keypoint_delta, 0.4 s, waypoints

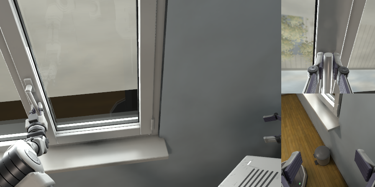R 479 786 685, -81 52 28, 31 -3 95, 96. L -446 781 807, -29 2 96, -95 8 -29, 15. Camera 2099, 0 66 75, 100 1 0

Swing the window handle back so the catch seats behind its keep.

R496499501501501499501501499 L487499503513491503484497494
